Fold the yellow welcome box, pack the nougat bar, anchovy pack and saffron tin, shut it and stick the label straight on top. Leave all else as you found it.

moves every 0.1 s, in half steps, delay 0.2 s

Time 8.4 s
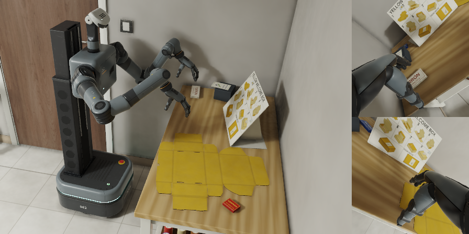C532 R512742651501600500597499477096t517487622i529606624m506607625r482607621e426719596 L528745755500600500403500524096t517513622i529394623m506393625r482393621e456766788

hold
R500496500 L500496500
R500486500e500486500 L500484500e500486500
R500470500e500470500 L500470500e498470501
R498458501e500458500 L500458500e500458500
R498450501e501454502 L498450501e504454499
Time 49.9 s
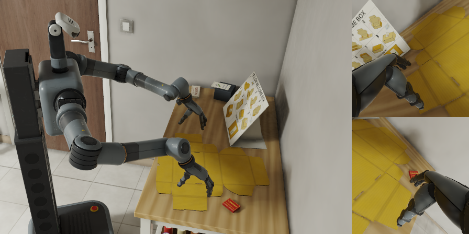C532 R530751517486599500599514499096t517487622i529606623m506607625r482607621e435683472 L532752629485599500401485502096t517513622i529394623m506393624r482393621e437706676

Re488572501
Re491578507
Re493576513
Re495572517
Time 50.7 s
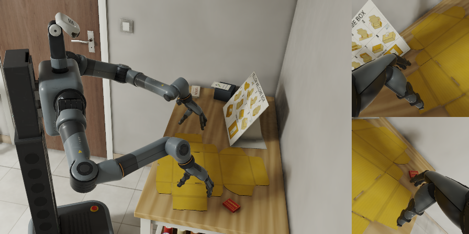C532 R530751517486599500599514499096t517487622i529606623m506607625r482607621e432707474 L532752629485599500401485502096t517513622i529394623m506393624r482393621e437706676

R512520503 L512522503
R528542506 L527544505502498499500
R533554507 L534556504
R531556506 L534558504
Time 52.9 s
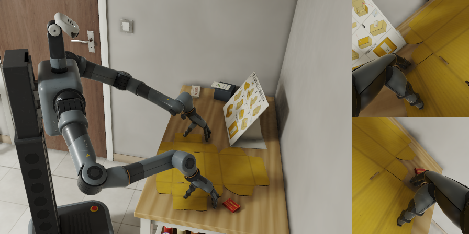C532 R538768518487599500599513499096t517487622i529606623m506607625r482607621e437715480 L539771630487599501401487501096t517513622i529394623m506393625r482393621e438712666

R462504500501504504500 L477504500500502503500
R450502498500504503500m500498500 L469504499500504503500m500501500
R448500498500504503500m500496501 L466502499500506503500
R450498498501506502500m500496501 L468502498500506503500m500504500
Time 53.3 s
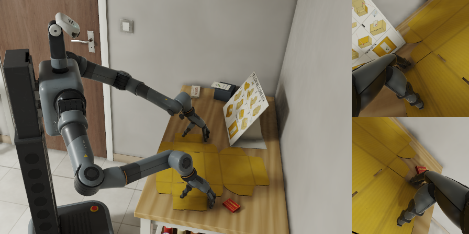C532 R530769518487599500599513496096t517487622i529607623m506610624r482607621e432714477 L534771630487599501401487503096t517513622i529394623m506390624r482393621e436713671

R450498498501506502500m500496501 L470502498498504501500
R450500498500506503500 L470502498498504501500m500503501
R452500500500504503500 L469500499500506503500
R452498500501504502500m500498500 L470500501501506502500m500502501
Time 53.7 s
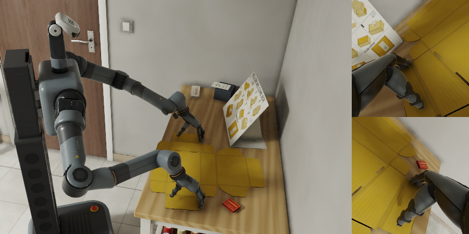C532 R521768518487599501599513493096t517487622i529606623m506608625r482607621e423713474 L529772630488599501401487507096t517513622i529394623m506393624r482393621e432716676

R452498500501506502500m500498500 L472502499501506502500
R452500500498506501500m500499500 L470502498
R452502500498504501500 L469502499500504503500
R450502501501504502500m500501500 L469502499498506501500
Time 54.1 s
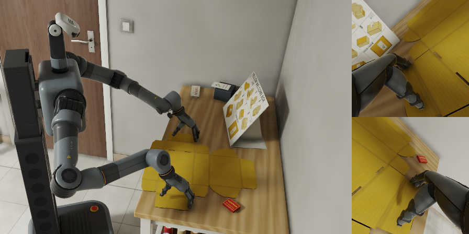C532 R509768518487599501598513489096t517487622i529606623m506606625r482607621e415712472 L522771630487599502401487511096t517513622i529394623m506393625r482393621e428717681

R452502500501506502500 L470502498498506501500
R452502500 L470500498500506503500
R453500499498504501500m500499500 L472500499501504502500
R454498500498506501500 L473500498500504500500
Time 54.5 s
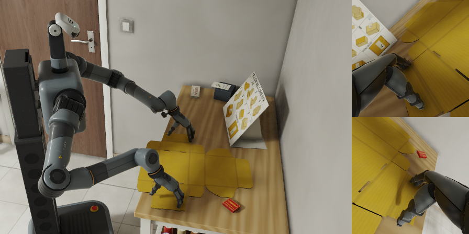C532 R498768518487599502598514486096t517487622i529606623m506608624r482607621e405712471 L515771629487599502402487515096t517513622i529394623m506393625r482393621e424719685

R460498501 L476502499498504501500
R476500501501502502500 L484502500
R492502499
L500502500501500502500
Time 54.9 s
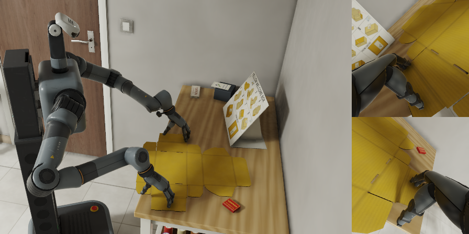C532 R491768518486599502598514483096t517487622i529606623m506607624r482607621e397711471 L511771629487599502402487517096t517513622i529394623m506393625r482393621e421720688

hold
hold
R520486500500496500500
R544474498500492500500
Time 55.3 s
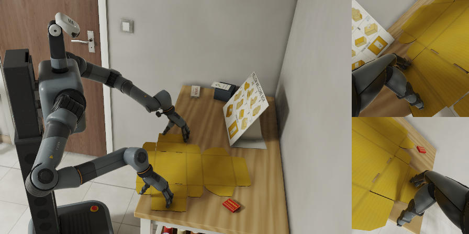C532 R491768518486599503597514483096t517487622i529606623m506607624r482607621e397711471 L511771629487599502402487517096t517513622i529394623m506394625r482393621e421719687

R568480495500488500500 Lm500501500
R581494493498484501500
R582502491500484500500
R573508493499486498500 Lm500500501
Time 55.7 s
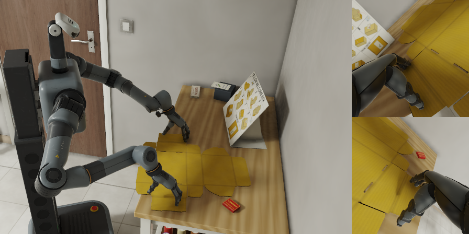C532 R504765517485599501599515492096t517487622i529606623m506607624r482607621e409710470 L511771629487599502402487517096t517513622i529394623m506394624r482393621e421719687

R546520497499490498500 Lm500500501
R520526500
R504520499 Lm500499500
hold
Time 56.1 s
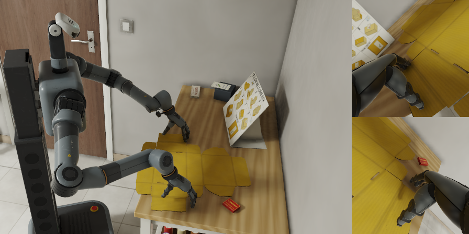C532 R515768516485599499599515499096t517487622i529606623m506607624r482607621e418711472 L511771629487599502402487517096t517513622i529394623m506394625r482393621e421719687

hold
Rm500501500 Lm500500499
R498502501
R484504502501502502500 L500504500
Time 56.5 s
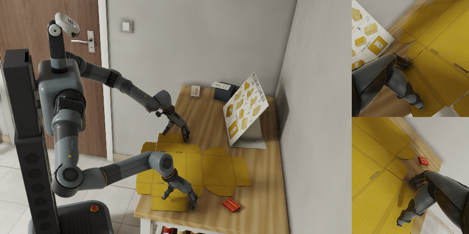C532 R515769516486599499599514498096t517487622i529606623m506607624r482607621e418711472 L511771629487599502402487517096t517513622i529394623m506393625r482393621e421719687

R470504504501506502500m500500501
R462502504500508500500 L500504500
R460502504500508500500 Lm500500501
R461502502500508503500m500497501 L500506500
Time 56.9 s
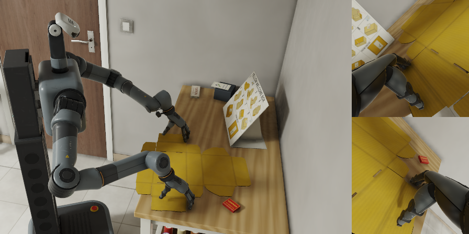C532 R509769516487599500599513494096t517487622i529606623m506609625r482607621e413712471 L511772629487599502402487517096t517513622i529394623m506393624r482393621e421720687

R462502504500508503500 Lm500500501
R464504503500508503500
R462504504501508502500m500497500
R462502504501506502500
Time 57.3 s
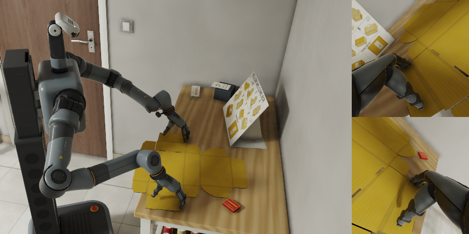C532 R502769517487599501599513489096t517487622i529606623m506608625r482607621e407712471 L511772629488599502402487517096t517513622i529394623m506392624r482393621e421720687

R462502504500506503500m500497500
R464502503500508503500 L498508501
R467504503500508503500
R481502502 L498506501m500501501
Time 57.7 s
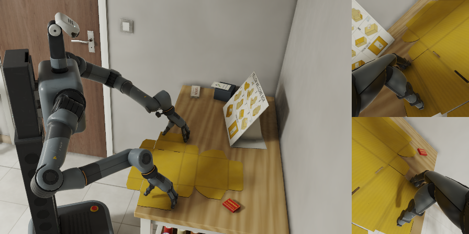C532 R494769518487599502598513484096t517487622i529606623m506607624r482607621e399713471 L511772629488599502402488517096t517513622i529394623m506392624r482393621e421720687

Lm500502501
R500504500
R500502500500500500500
hold
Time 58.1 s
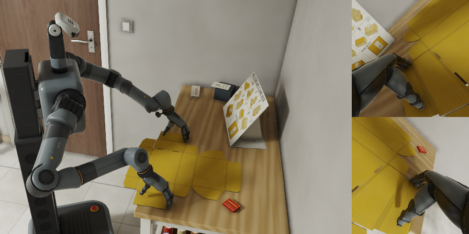C532 R492769518486599502598514483096t517487622i529606623m506606624r482607621e397713471 L511772629488599502402488517096t517513622i529394623m506392624r482393621e421720688

Lm500503501
R500504500m500499501
R496506501 L494506502
R488508501 L487506503
R484508502 L484506505
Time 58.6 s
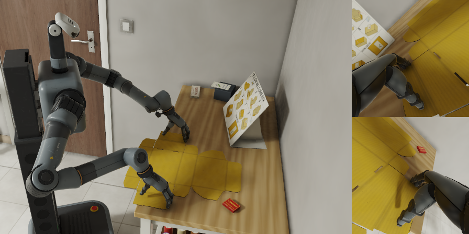C532 R491769518487599502598513483096t517487622i529607623m506607625r482607621e397713472 L511772629488599502402488517096t517513622i529394623m506392624r482393621e421720688

R482508504i500499500 L484506505m500504501
R488508501m500496501
Rm500495501
Lm500505501
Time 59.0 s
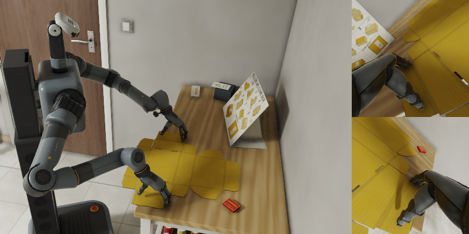C532 R489770519488599502598512483096t517487622i529606623m506610624r482607621e394713472 L508771629488599502402488517096t517513622i529394623m506392624r482393621e419720689

Rm500494501 L498506501
R496506501
R488506501m500494502 L496506501
R484506502i500499500m500494502 L494506502
R488506501i500497501m500493502
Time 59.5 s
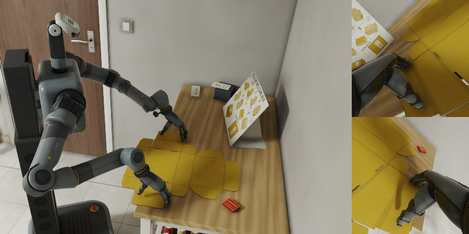C532 R488770519488599502598512483096t517487622i529606623m506609624r482607621e393713472 L508772629488599502402488517096t517513622i529394623m506392624r482393621e419720689

R494502499i500496501 L498502501
R505480496i500500501 L502480499
R517458492501494502500i500502500 L500454490499502498500m500504501
R525460480506474495500m500501500 L484444464496510485500m500499500
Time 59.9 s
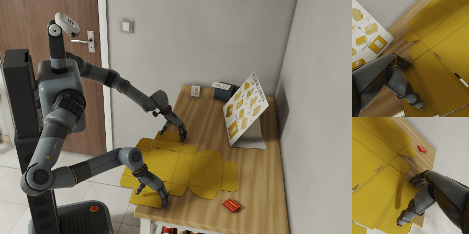C532 R487769519487599502598513483096t517487622i529603624m506605625r482607621e393712472 L507771630487599502402487517096t517513622i529394623m506394625r482393621e419720690

R527478463510456490500i500501500m500504499 L459452438493516475500m500497499
R527490456512448486500m500505499 L444462422492520471500
R528498455512446483500 L444470422491520469500
R530502454512446483500e499476493 L454478435492516473500m500499500
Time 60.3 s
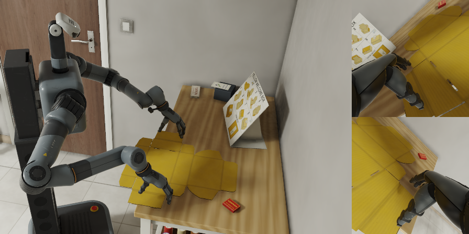C532 R493762513492600505599507512096t517487622i529605624m506606625r482607621e390706470 L501760618503600498404503528096t517513622i529394623m506394625r482393621e415722692

R530504454510446484500e512500499 L464486452494512479500
R528504455510444484500e526514500 L479492470496508488500
R528504458512446486500e535526503
R524502469511456489500e537528504
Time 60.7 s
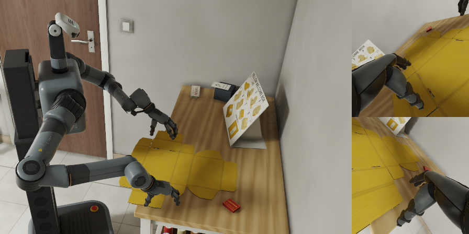C532 R500763504501599513586493551096t517487622i529605624m506607625r482607621e392705469 L493756607518598493409520536096t517513622i529394623m506393625r482393621e410727692

R517502479508468491500e534522504
R507502489503482495500
hold
hold
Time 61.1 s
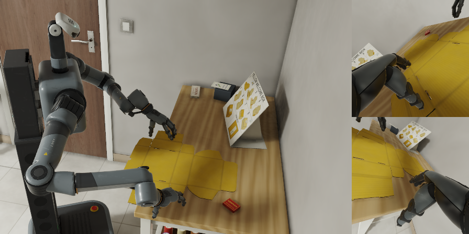C532 R504763499504598520570483570096t517487622i529605624m506607625r482607621e398710470 L493756606518598493409520536096t517513622i529394623m506393625r482393621e410727692

hold
R500500500t513493497i501509496m500511497r499508497
Rt516484493i501507497m500516495r498515494
Rt515482490i501507497m500516495r499515493
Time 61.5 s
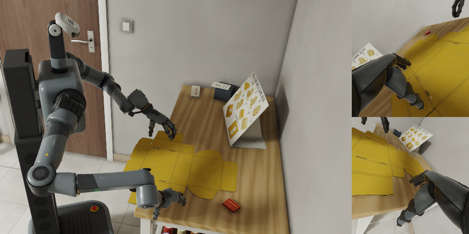C532 R504763499504598520569483570096t517487622i529605624m506607625r482607621e398710470 L493756606518598493409520536096t517513622i529394623m506393625r482393621e410727692

Rt516487491i501507497m500515493r499515492
Rt516492492m500515492r499514491
Rt517498495i501506497m500515491r499513490
Rt517500495i501506496m500511493r499513489
